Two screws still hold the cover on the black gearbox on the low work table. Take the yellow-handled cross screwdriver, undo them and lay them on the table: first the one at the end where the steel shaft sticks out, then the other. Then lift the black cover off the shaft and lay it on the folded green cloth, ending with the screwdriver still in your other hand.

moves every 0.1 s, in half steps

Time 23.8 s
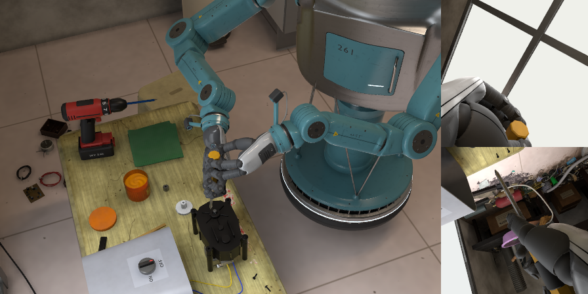C548 R478735438443493418566555449000t566594580i523581605m505553582e470729557 L489725448409533525526500596016t514469624i521441625m504437625e604739475

Ri500493495m500499499
Ri500492495m500499497 Lt504476491
R502498501500500500500i500492496
Ri500491495m500498495
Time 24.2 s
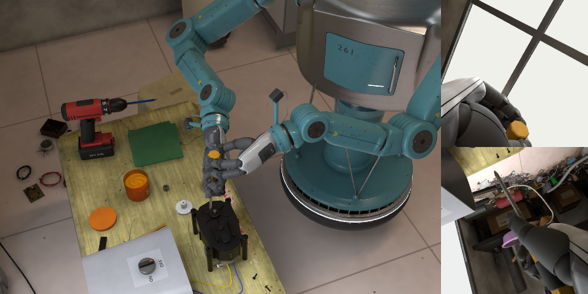C548 R478735438443493418566556449000t566594580i523573599m505552582e470729557 L489725448409533525526500596015t514469624i521441625m504437625e604739475

Ri500491494m500498494
Ri499492494
Rm500498494
Ri500495495m500498494
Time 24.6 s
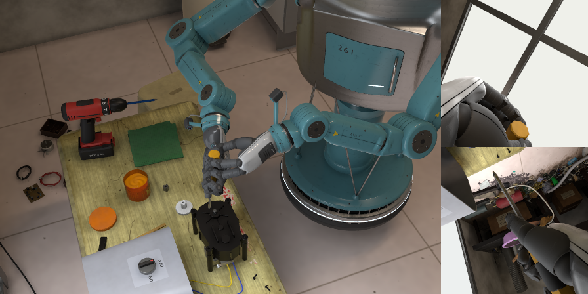C548 R479735438443493418566556449000t567593580i522564593m505551581e471729556 L489725448409533525526500596015t515470624i521442624m504437625e604739475

Ri500495495
Ri500495495m500498494
Ri500496495m500498494
Ri500496495
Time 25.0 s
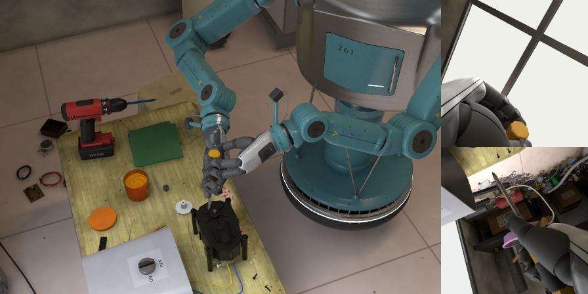C548 R479735438443493418566556449000t568592581i522561587m505550580e471729556 L489725448409533525527500596015t514470624i521442624m504437625e604739475

Ri500496495m500498493
Ri500497495 Lt504474490i499509496
Ri500497495
Ri500497495
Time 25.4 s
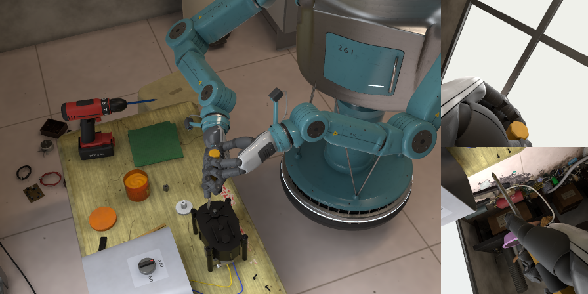C548 R479735438442493418565556449000t568592581i522559582m505549579e471729556 L489725448409533525527500596015t515470624i521443624m504438625e604739475

Ri500497495
Ri500498495
R500500503i500498495m500499493
R500500500i500498495
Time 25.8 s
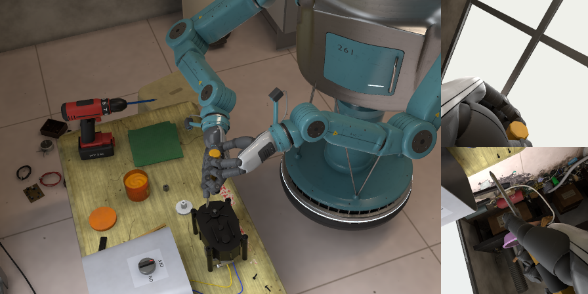C548 R478735438442493419565556449000t570591581i523557580m505548579e471729556 L489725448409533525527500596015t515470624i521443624m504438625e604739475

Ri500498495m500499493
R500500500i500498495m500499494
R500500500m500499494
R500500500i500498495m500499494
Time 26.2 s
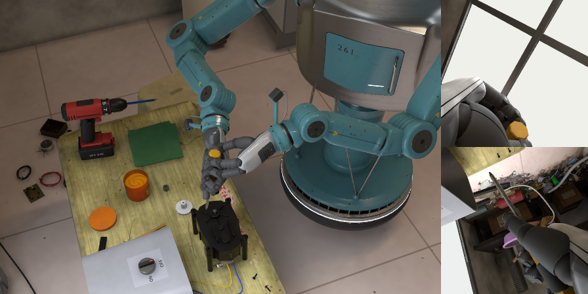C548 R478735437442493418566556449000t570591581i523556578m505547577e471729555 L489725448409533525527500596015t514470624i521443624m504438625e604739475

R500500500m500499494
R501498498i500498495m500499494
Rm500499493 Lt505474490i499508497
Ri500498495
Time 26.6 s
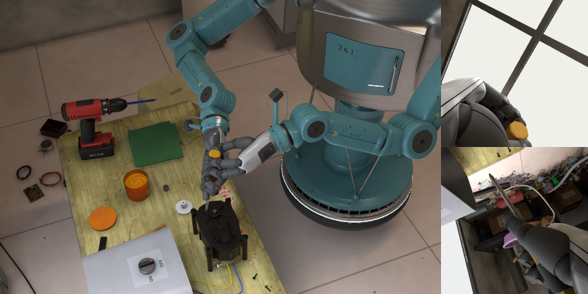C548 R478735437442493418566556449000t570590581i523555578m505546576e471729555 L489725448409533525527500596015t514470624i521443624m504437625e604739475

R500500503 L501502496
Rm500499493
Ri500498495
R499498502
hold
R500498500m500499493
R498498499i500498495
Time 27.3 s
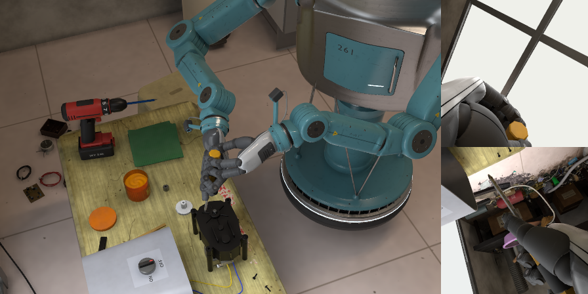C548 R478735436442494418566556449000t571590582i522554577m505545575e471729555 L489725448409533525527500596015t514470624i521443624m504437625e604739475

hold
R497498500 Lt507474490i500507498
R497498500m500499493
R498498499i500499495
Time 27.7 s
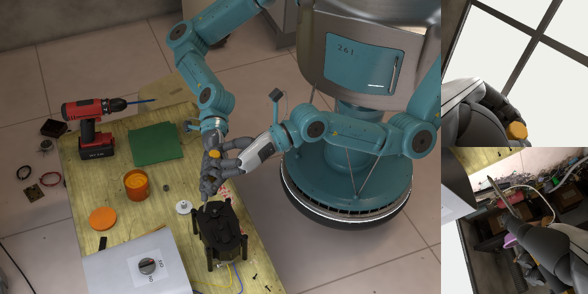C548 R478735436442494418565556449000t571590582i522553576m505544574e471729554 L488725448409533525527501596015t514470624i521443624m505437625e604739475

R498498499
hold
Ri500499495m500499493
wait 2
Ri500499495
R502500501m500500493
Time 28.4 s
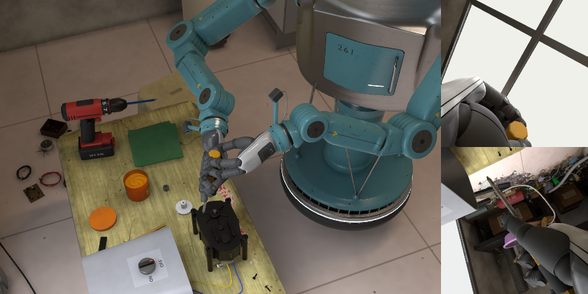C548 R478735435442494418565556449000t571589582i522552576m505542573e471729554 L488725448409533525527501596015t514469624i521443624m505436625e604739475

R503500500
Ri500499495 Lt508474490m500512495
R503500500
hold
